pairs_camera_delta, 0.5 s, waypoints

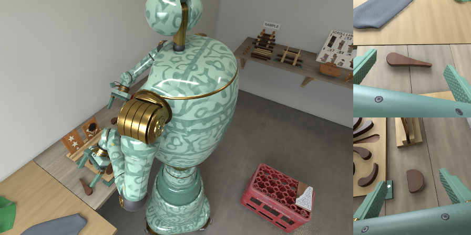R -374 -47 1147, -37 93 0, -88 -35 32, 85. L -401 256 839, -55 83 10, -69 -52 50, 110. Base. Camera 1667, 3 -71 -71

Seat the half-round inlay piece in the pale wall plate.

R: position x=+0 y=+4 z=+5 rotation rx=+0.0 ry=+0.0 rz=+0.2 | L: position x=+0 y=+4 z=+6 rotation rx=+0.0 ry=+0.0 rz=+0.1 | base forward=+0 left=+0 turn_left=+0.0
